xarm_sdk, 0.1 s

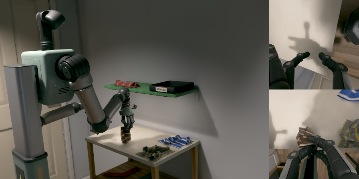R 531 -45 127, 7 1 -100, 12 -99 0, 0, tips 0 -5 144, 23 -9 142, 0 13 147, -23 -2 143. L 467 200 68, 37 -5 -93, -93 -1 -37, 25, tips 0 22 145, 23 -103 129, 0 -20 147, -23 -103 129. Base. Camera -614 -1416 701, 66 73 -18, 74 -67 -6
right.set_servo_cartesian([531.2, -44.6, 127.4, -179.8, -3.8, 6.7])
right.set_gripper_position(0)
right.move_thumb(0.0, -4.8, 143.8)
right.move_index(23.0, -9.2, 141.9)
right.move_middle(0.0, 13.0, 147.0)
right.move_ring(-23.0, -1.7, 142.9)
left.set_servo_cartesian([466.8, 200.2, 68.1, -158.2, -3.2, -90.5])
left.set_gripper_position(166)
left.move_thumb(0.0, 22.0, 145.2)
left.move_index(23.0, -102.7, 129.2)
left.move_middle(0.0, -20.3, 146.6)
left.move_ring(-23.0, -102.6, 129.2)
base.move(0.0, 0.0, 0.0)

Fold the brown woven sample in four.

right.set_servo_cartesian([533.0, -51.5, 145.9, -180.8, -5.6, 10.5])
right.move_thumb(0.0, 12.9, 133.7)
right.move_index(23.0, -10.9, 140.6)
right.move_middle(0.0, -1.6, 141.8)
right.move_ring(-23.0, -4.3, 141.6)
left.set_servo_cartesian([466.9, 200.2, 68.0, -158.3, -3.1, -90.5])
left.set_gripper_position(163)
left.move_thumb(0.0, 21.8, 145.2)
left.move_index(23.0, -102.8, 129.2)
left.move_middle(0.0, -19.9, 146.5)
left.move_ring(-23.0, -103.1, 128.7)
